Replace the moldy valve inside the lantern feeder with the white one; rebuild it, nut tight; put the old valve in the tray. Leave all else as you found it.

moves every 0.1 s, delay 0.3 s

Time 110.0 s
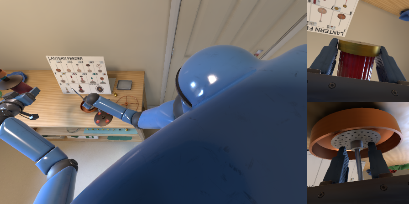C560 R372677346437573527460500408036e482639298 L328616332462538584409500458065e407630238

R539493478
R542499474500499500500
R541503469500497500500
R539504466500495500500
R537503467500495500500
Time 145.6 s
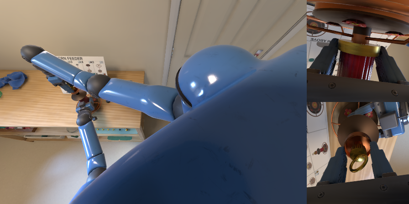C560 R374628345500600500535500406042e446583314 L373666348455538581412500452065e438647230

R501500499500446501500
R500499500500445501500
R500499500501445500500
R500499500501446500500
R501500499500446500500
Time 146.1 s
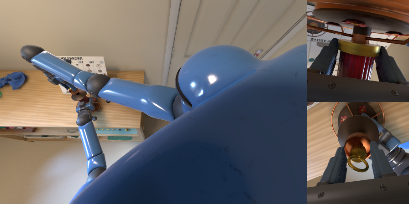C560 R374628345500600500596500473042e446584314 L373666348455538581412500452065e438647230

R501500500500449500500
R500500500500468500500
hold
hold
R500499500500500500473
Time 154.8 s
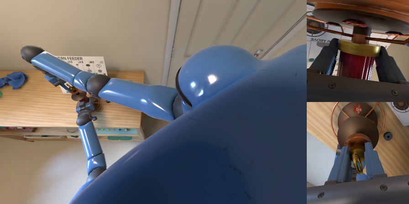C560 R374629345500600500559500581026e446583314 L373666348455538581412500452065e438647230

R500499500500523501500
R500499500500547500500
R500499500500554500500
R500499500500554500500
R500499500500555500500
R500499500500555500500
R500499500500554500500
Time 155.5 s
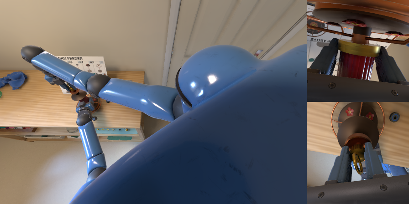C560 R374629345500600500596500528026e446583314 L373666348455538581412500452065e438647230

R500499500500554500500
R500499500500555500500
R500499500500555500500
R500499500500555500500
R500499500500555500500
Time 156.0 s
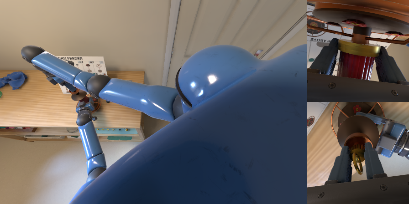C560 R374629345500600500573500431026e446584314 L373666348455538581412500452065e438647230

R500499500500554500500
R500499500500554500500
R500499500500555500500
R500499500500555500500
R500499500500555500500
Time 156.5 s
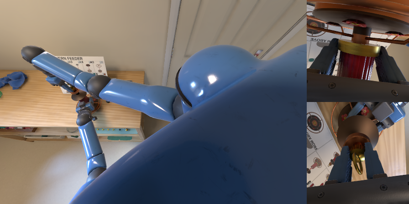C560 R374629345500600500477500403026e446584314 L373666348455538581412500452065e438647230

R500499501500554500500
R500499501500554500500
R500499501500555500500
R500499501500555500500
R500499501500555500500
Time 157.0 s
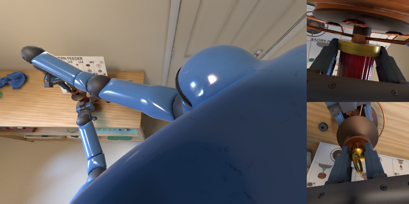C560 R374629345500600500404500471026e446584314 L373666348455538581412500452065e438647230

R500499500500555500500
R500499500500554500500
R500499500500555500500
R501499501500555500500
R501499501500554500500
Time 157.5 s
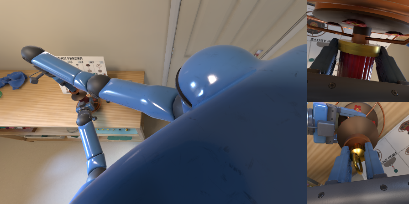C560 R374629345500600500427500568026e446584314 L373666348455538581412500452065e438647230

R501499500500551500516
R501499500500532500500
R501499500500511500500
hold
hold
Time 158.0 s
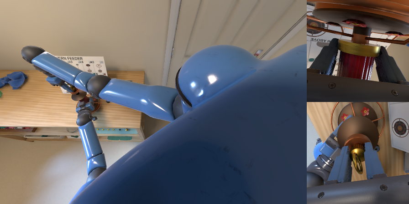C560 R374629345500600500515500599026e446584314 L373666348455537581412500452065e438647230

hold
R500500500500477500500
R500500500500453500500
R500499500500446500500
R500499499500446500500
R500500499500445500500
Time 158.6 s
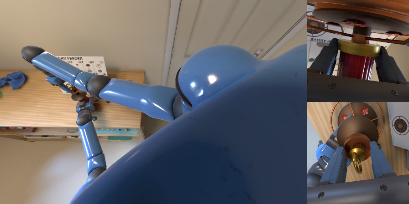C560 R374629345500600500505500600042e446584314 L373666348455537581412500452065e438647230

R500500500500445500500
R501499500500446500500
R501499500500446500500
R500500500500445500500
R500500500500445500500
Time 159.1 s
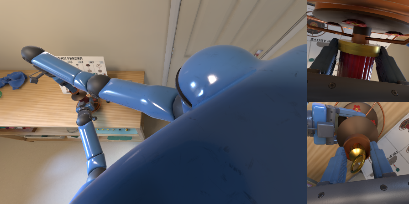C560 R374629345500600500423500563042e446583314 L373666348455537581412500452065e438647230

R501499499500446500500
R501499499500446500500
R500500500500445500500
R500500500500445500500
R500499500500446500500
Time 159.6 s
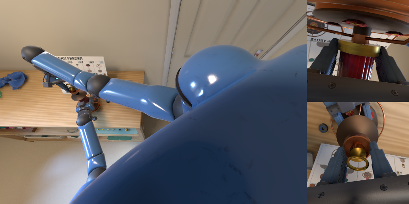C560 R374629345500600500410500456042e446584314 L373666348455537581412500452065e438647230

R501499500500446500500
R501499500500445500500
R500500500500445500500
R500500500500446500500
R500500499500446500500
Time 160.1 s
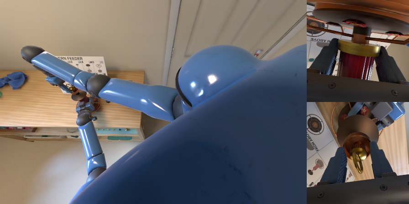C560 R374629345500600500493500400042e446584314 L373666348455537581412500452065e438647230

R500499499500445501500
R500499500500445501500
R501500500500446500500
R501500500501446500500
R500499500501445500500
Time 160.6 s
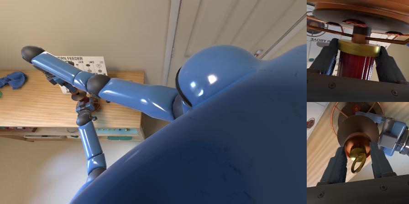C560 R374629345500600500583500444042e446584314 L373666348455537581412500452065e438647230

R500499500500445500500
R500499500500445500500
R501500500500449500500
R501500499500469500500
R500500499500490500500
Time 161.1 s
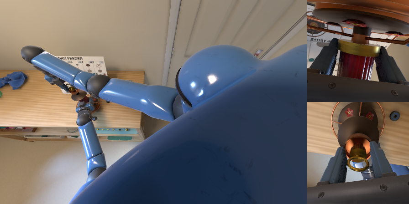C560 R374629345500600500590500544042e446583314 L373666348455537581412500452065e438647230

hold
R500499500500500500473
hold
hold
hold
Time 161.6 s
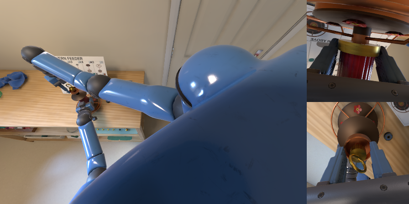C560 R374629345500600500559500581042e446584314 L373666348455537581412500452065e438647230

hold
hold
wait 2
R501500500500523500500
R501500500500547500500
R501500500500554500500
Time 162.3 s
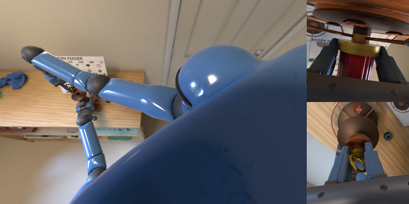C560 R374629345500600500558500581026e446583314 L373666348455537581412500452065e438647230

R500500500500554500500
R500500500500555500500
R500500500500555500500
R500500500500554500500
R500500500500554500500
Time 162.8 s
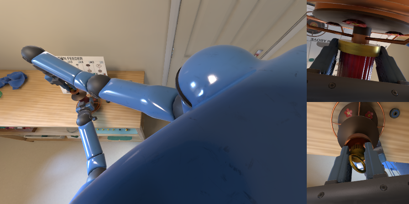C560 R374629345500600500598500518026e446583314 L373666348455537581412500452065e438647230

R500500500500555500500
R500500500500555500500
R500500500500555500500
R500500500500555500500
R500500500500554500500
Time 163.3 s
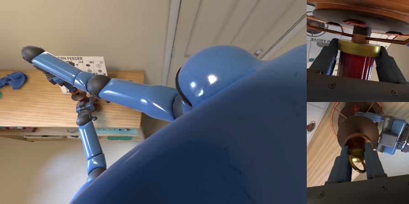C560 R374629345500600500565500424026e446584314 L373666348455538581412500452065e437647230

R500500500500554500500
R500500500500555500500
R500500500500555500500
R500500501500555500500
R500500501500555500500
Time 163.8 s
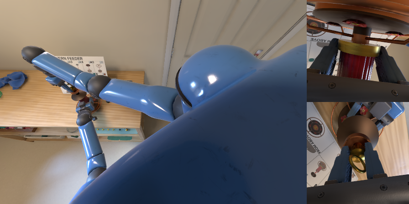C560 R374629345500600500467500406026e446584314 L373666348455538581412500452065e438647230

R500500501500555500500
R500500501500554500500
R500500501500554500500
R500500501500555500500
R500500501500555500500
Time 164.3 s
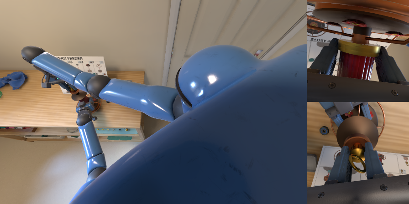C560 R374629345500600500404500471026e446584314 L373666348455538581412500452065e438647230

R500500501500555500500
R500500501500555500500
R501500501500555500500
R501500500500554500500
R501500500500551500516
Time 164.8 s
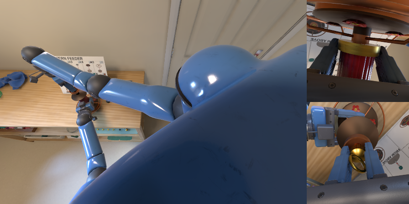C560 R374629345500600500434500576026e446583314 L373666348455538581412500452065e438647230

R501500500500532500500
hold
hold
hold
R500499500
